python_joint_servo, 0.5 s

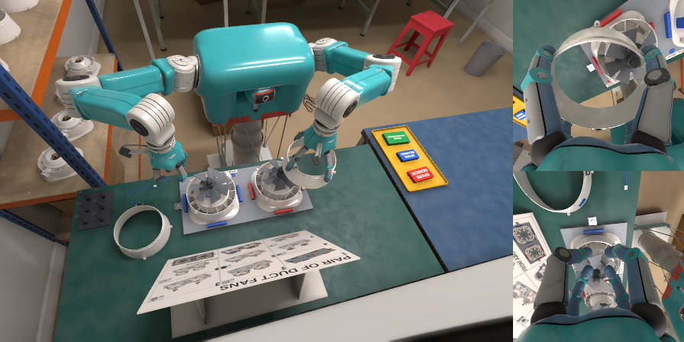R joints 99 81 -62 101 -70 107 100, 449 -340 175, 0 0 -100, -60 80 0, 29, tips 0 -21 123, 21 0 123, 0 21 123, -21 0 123. L joints 118 31 -72 66 -70 103 -14, 503 35 196, 0 -1 -100, 22 -98 1, 126, tips 0 75 121, 75 0 121, 0 -74 122, -74 0 122. Torso joints 266. Base. Camera 846 -262 764, -50 20 -84, 28 96 6
right.servo_j([1.723, 1.408, -1.081, 1.760, -1.217, 1.863, 1.746])
right.gripper.move(0.029)
right.move_thumb(0.000, -0.021, 0.123)
right.move_index(0.021, 0.000, 0.123)
right.move_middle(0.000, 0.021, 0.123)
right.move_ring(-0.021, 0.000, 0.123)
left.servo_j([2.063, 0.539, -1.258, 1.150, -1.221, 1.802, -0.241])
left.gripper.move(0.126)
left.move_thumb(0.000, 0.075, 0.121)
left.move_index(0.075, 0.000, 0.121)
left.move_middle(0.000, -0.074, 0.122)
left.move_ring(-0.074, 0.000, 0.122)
torso.move(0.266)
base.move(0.000, 0.000, 0.000)

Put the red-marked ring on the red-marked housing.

right.servo_j([1.724, 1.407, -1.081, 1.760, -1.217, 1.864, 1.746])
right.move_thumb(0.000, -0.020, 0.123)
right.move_index(0.022, 0.000, 0.123)
left.servo_j([2.100, 0.363, -1.232, 1.055, -1.240, 1.786, -0.420])
left.gripper.move(0.121)
left.move_thumb(0.000, 0.051, 0.127)
left.move_index(0.036, 0.002, 0.127)
left.move_middle(0.000, -0.038, 0.127)
left.move_ring(-0.036, 0.002, 0.127)
